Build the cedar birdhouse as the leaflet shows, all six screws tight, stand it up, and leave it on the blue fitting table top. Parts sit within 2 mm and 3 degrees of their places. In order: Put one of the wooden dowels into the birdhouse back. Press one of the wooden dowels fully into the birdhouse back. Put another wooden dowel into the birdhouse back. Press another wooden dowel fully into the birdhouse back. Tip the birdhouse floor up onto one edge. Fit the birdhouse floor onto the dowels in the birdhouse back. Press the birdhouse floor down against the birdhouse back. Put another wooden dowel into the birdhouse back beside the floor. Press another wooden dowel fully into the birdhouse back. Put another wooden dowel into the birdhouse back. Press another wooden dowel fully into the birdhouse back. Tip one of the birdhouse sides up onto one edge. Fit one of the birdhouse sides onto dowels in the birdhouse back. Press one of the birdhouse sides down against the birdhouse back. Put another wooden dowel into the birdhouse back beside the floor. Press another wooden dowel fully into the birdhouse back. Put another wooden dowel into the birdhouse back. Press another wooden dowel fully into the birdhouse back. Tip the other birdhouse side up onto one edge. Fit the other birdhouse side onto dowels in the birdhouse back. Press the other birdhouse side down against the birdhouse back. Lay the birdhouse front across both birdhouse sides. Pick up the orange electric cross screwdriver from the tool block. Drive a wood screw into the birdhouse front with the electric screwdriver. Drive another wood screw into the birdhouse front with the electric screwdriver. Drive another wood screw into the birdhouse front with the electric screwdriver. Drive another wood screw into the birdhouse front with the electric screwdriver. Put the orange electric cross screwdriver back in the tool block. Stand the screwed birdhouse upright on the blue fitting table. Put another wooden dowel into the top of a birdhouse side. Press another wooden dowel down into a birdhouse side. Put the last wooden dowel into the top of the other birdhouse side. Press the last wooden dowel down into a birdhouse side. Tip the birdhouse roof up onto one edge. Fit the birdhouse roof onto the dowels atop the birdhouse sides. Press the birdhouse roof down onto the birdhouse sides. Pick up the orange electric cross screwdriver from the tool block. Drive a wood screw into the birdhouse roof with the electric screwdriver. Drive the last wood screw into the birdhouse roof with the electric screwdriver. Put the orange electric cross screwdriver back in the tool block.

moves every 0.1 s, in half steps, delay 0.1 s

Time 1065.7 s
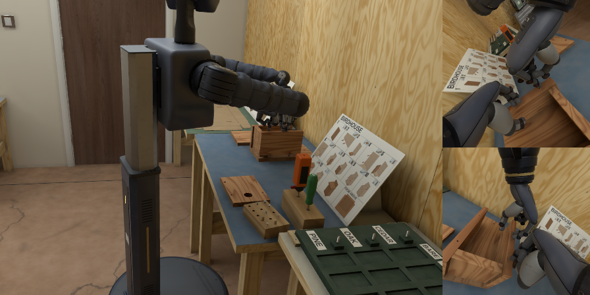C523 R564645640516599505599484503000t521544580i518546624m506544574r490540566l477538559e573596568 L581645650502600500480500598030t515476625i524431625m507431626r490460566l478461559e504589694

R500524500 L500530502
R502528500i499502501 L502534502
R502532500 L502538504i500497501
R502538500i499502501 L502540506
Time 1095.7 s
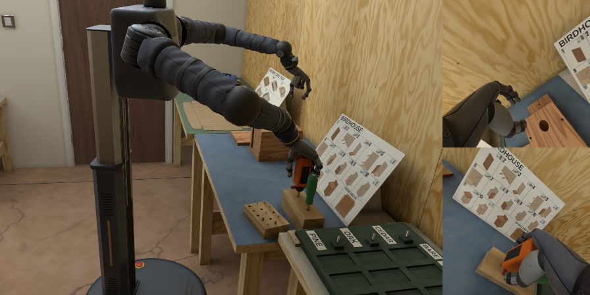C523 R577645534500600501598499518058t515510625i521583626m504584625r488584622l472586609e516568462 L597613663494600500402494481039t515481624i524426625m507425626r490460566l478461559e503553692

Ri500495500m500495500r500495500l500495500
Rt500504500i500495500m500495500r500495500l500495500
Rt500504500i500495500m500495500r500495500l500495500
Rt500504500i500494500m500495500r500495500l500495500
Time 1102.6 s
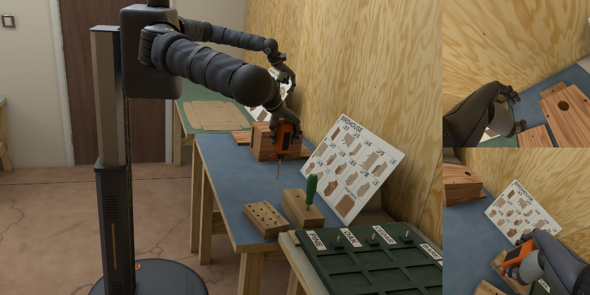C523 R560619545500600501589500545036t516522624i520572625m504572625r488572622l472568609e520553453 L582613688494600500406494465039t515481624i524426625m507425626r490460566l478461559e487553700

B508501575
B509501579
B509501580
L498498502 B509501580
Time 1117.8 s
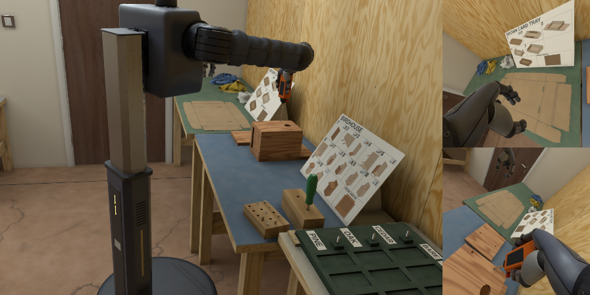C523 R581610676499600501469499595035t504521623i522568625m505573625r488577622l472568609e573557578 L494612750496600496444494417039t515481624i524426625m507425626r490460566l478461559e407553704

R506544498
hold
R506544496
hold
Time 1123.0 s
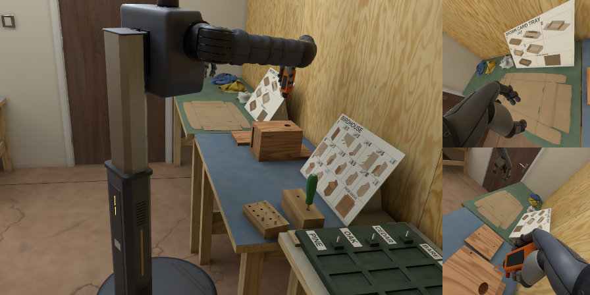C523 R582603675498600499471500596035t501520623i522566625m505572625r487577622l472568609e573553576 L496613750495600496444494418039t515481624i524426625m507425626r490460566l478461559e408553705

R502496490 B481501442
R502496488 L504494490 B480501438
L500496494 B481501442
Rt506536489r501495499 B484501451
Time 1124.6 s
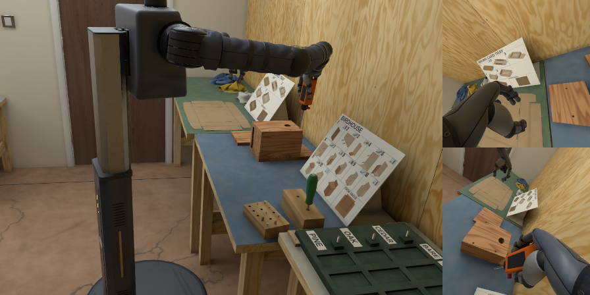C523 R594603631498600500496500600033t496519622i522564624m505572625r488578622l472568609e561553538 L530613726494600497425494434039t515481624i524426625m507425626r490460566l478461559e433553704

R468514429500496500500
R460518413500494500500
R456522407500492500500
R454522407500492500500e492504398
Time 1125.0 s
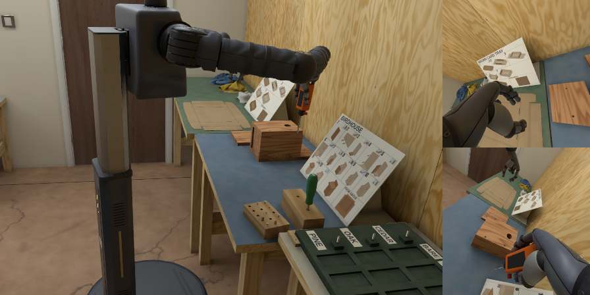C523 R588606618498600499493500600033t496519622i522564624m505572625r488578622l472568609e562556522 L530613726494600497425494434039t515481624i524426625m507425626r490460566l478461559e433553704

R454524407500494502500
R454522407500494502500
R454524405500492500500
R456522405500492500500
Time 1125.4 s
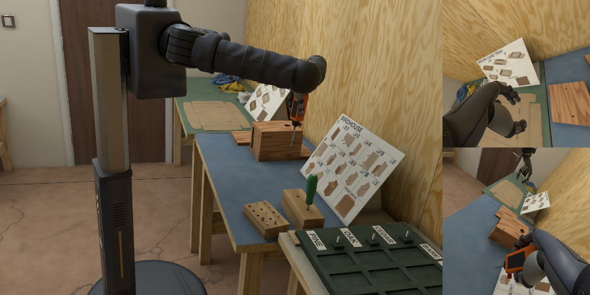C523 R579612598498600500488500599033t496519622i522564624m505572625r488578622l472568609e559558500 L530613726494600497425494434039t515481624i524426625m507425626r490460566l478461559e433553704

R454524405500492502500
R454522407500492502500e460498419
R456524407498492502500e456488419
R456524405498492500500
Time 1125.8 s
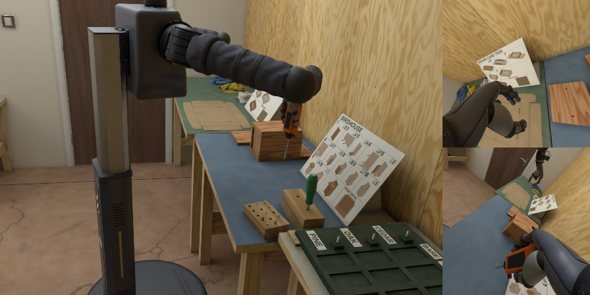C523 R569617578498600500483500598033t496519622i522564624m505572625r488578622l472568609e552558481 L530613726494600497425494434039t515481624i524426625m507425626r490460566l478461559e433553704

R454524405500492500500
R454524405500492502500
R456522407500494502500
R456522407500494500500
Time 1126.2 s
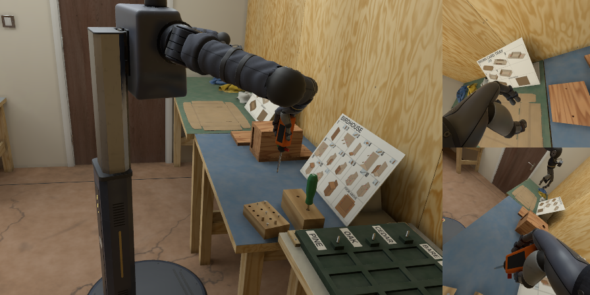C523 R560622558498600500477500597033t496519622i522564624m505572625r488578622l472568609e540556464 L530613726494600497425494434039t515481624i524426625m507425626r490460566l478461559e433553704

R456522409498492500500
R456522413498492500500
R464518427500494500500
R473514445500496502500
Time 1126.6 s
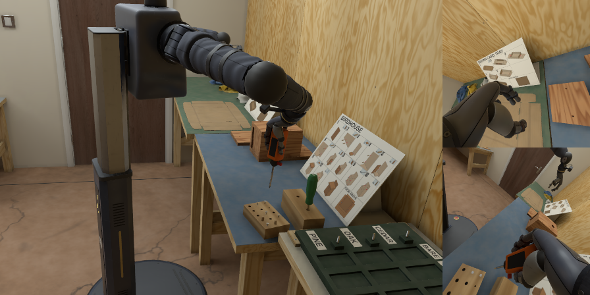C523 R551628539498600499472500596033t496519622i522564624m505572625r488578622l472568609e526551452 L530613726494600497425494434039t515481624i524426625m507425626r490460566l478461559e433553704

R487506470
hold
hold
hold
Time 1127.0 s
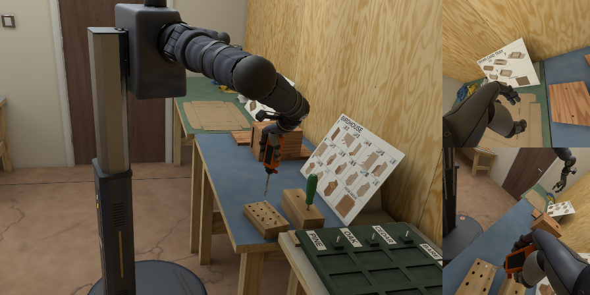C523 R547630531497600500470500596033t496519622i522564624m505571625r488578622l472568609e521548449 L530613726494600497425494434039t515481624i524426625m507425626r490460566l478461559e433553704

Ri499486494r501496500
hold
hold
hold
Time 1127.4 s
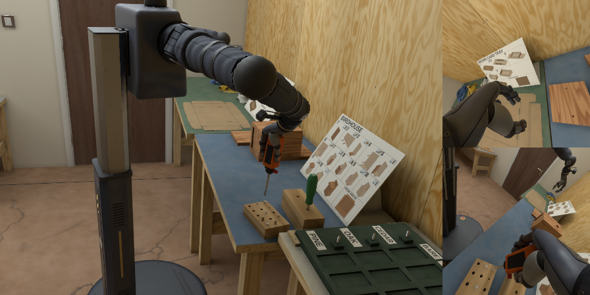C523 R547630531497600499470500596033t496519622i522564624m506572625r489578622l472568609e521548449 L530613726494600497425494434039t515481624i524426625m507425626r490460566l478461559e433553704

R494508498502500494500
R488516496504500488500
R486520494504500488500
R490518496504500490500
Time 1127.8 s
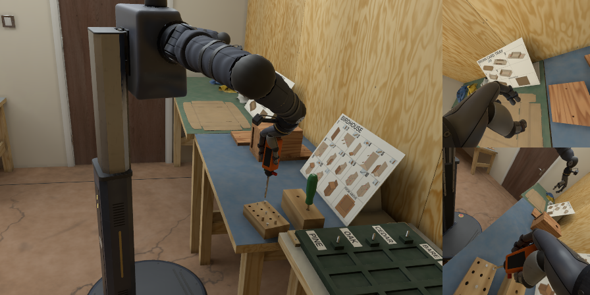C523 R546632531502600501471500596033t496519622i522564624m506572625r489578622l472568609e520548448 L530613726494600497425494434039t515481624i524426625m507425626r490460566l478461559e433553704

R494518498502500494500
R498516500
R502510502
R500510500
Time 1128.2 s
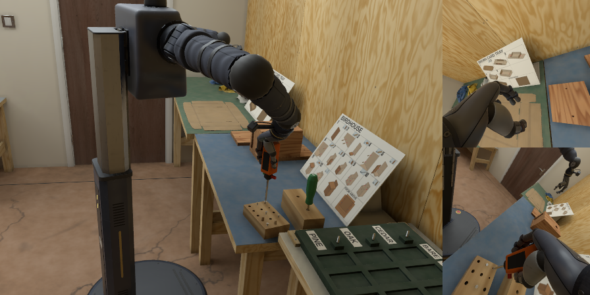C523 R546635530506600503471499596033t496519622i522563624m506571625r489578622l472568609e519548448 L529613726494600497425494434039t515481624i524426625m507425626r490460566l478461559e433553704

hold
hold
R500496498
R500488498
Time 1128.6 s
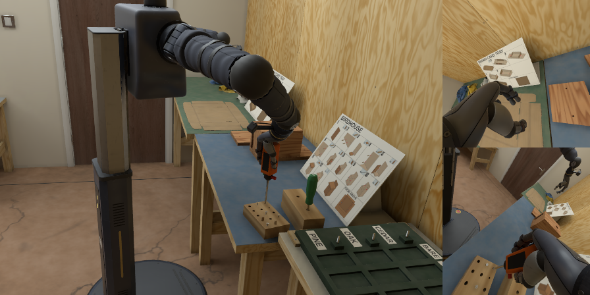C523 R546636530506600503470499596033t495519621i522563623m506571625r489578622l472568609e520548448 L529613726494600497425494434039t515481624i524426625m507425626r490460566l478461559e433553704

R500470500
R498454500
R498444500
R500442500
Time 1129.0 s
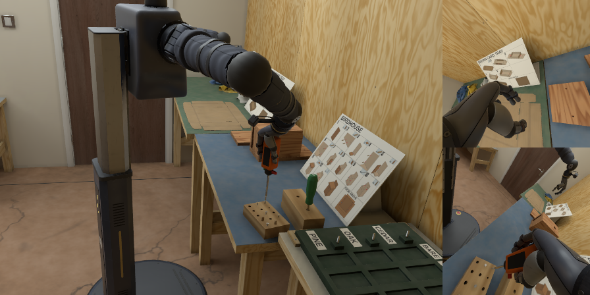C523 R545630530505600502470499596033t495519621i522563623m506571625r489578622l472568609e518546447 L530613726494600497425494434039t515481624i524426625m507425626r490460566l478461559e433553704

R500450500
R500462500
R500478500
hold
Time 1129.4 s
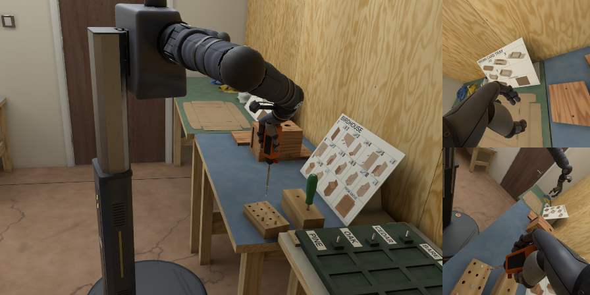C523 R546620530505600502471499596033t495519621i522563623m506571625r489578622l472568609e514543445 L530613726494600497425494434039t515481624i524426625m507425626r490460566l478461559e433553704

hold
Rt510537489m500489496r499496500
hold
hold
hold
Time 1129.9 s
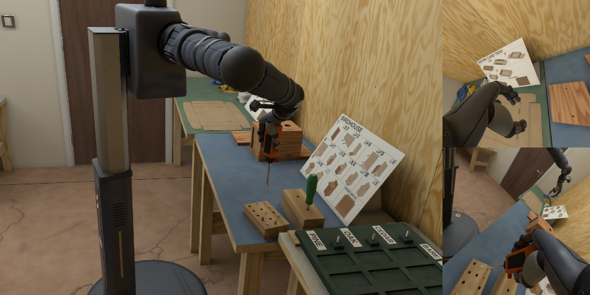C523 R546620530505600502471499596033t496519622i522563624m506571625r488578622l472568609e514543445 L530613726494600497425494434039t515481624i524426625m507425626r490460566l478461559e433553704

R501492522502498498500
R505486548502496500500
R510480574500494500500
R516478590500494500500
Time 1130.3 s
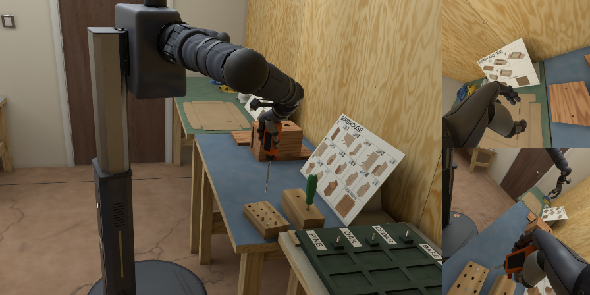C523 R546619535505600503469498595033t496519622i522563624m506571624r488578622l472568609e517545447 L529613726494600497425494434039t515481624i524426625m507425626r490460566l478461559e433553704

R516476602500494498500e583534556
R516476602500494498500
R514474602500492498500
R512474600500492500500
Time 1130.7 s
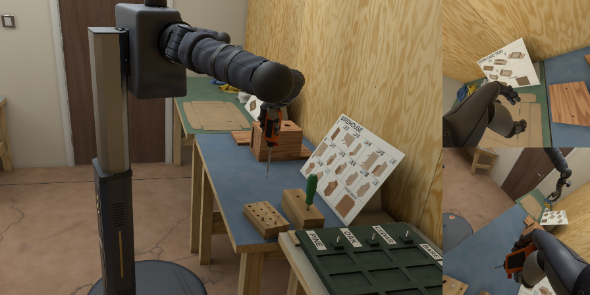C523 R549614555506600503465499594033t496519622i522563624m506571624r488578622l472568609e534552458 L530613726494600497425494434039t515481624i524426625m507425626r490460566l478461559e433553704

R514472602502492500500
R516474602502494500500
R516474602502494498500
R514474600500492498500e552500597
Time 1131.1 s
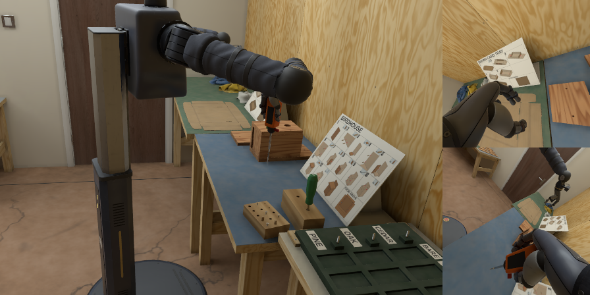C523 R552609577505600503460499591033t496519622i522563624m506571624r488578622l472568609e549557477 L530613726494600497425494434039t515481624i524426625m507425626r490460566l478461559e433553704

R514474600500492498500e546494601
R514474600502494500500e538494603
R514474602502494500500
R514474602502494498500
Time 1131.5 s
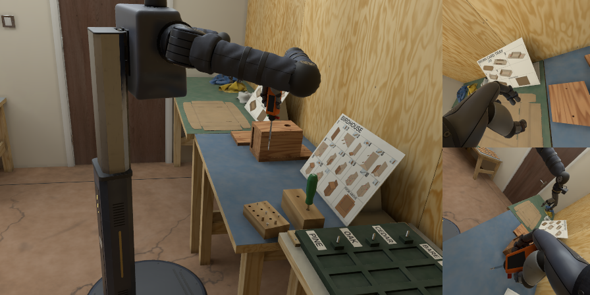C523 R555605599504600503455499589033t496519622i522563624m506571624r488578622l472568609e559557498 L530613726494600497425494434039t515481624i524426625m507425626r490460566l478461559e433553704

R514474600502492498500
R514474600502492498500
R514474598500494498500
R514474594500494498500e494484600
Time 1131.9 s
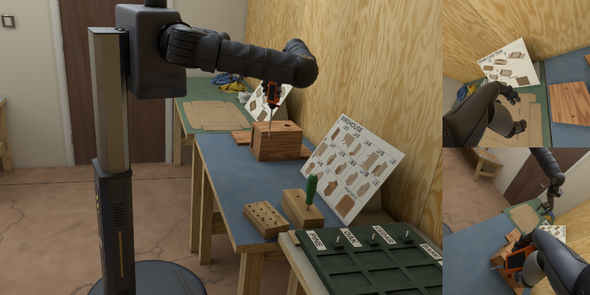C523 R558600620504600504450499586033t496519622i522563624m506571624r488578622l472568609e562557521 L530613726494600497425494434039t515481624i524426625m507425626r490460566l478461559e433553704

R512478580502494498500e490486586
R509484558e491486564
R505490530
R500494508502500500500
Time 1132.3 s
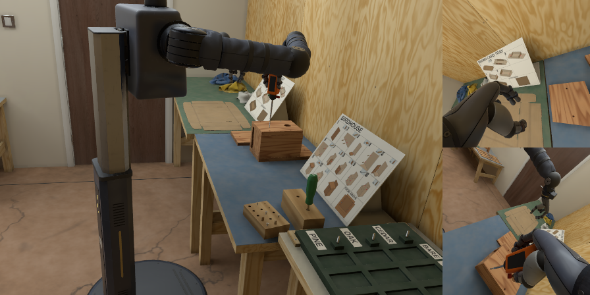C523 R561596638505600504446499584033t496519622i522563624m506571624r488578622l472568609e560554540 L530613726494600497425494434039t515481624i524426625m507425626r490460566l478461559e433553704

hold
hold
hold
R500498500
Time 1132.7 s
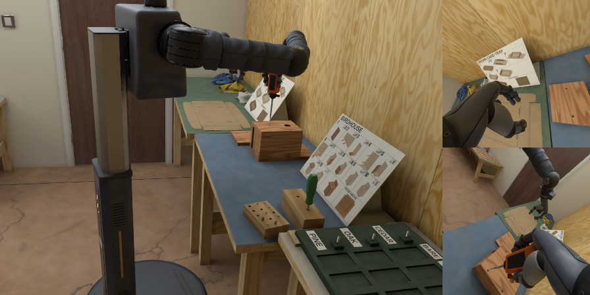C523 R561595639504600505446498584033t496519622i522563624m506571624r488578622l472568609e560554541 L530613726494600497425494434039t515481624i524426625m507425626r490460566l478461559e433553704

hold
Rr501495500
hold
hold
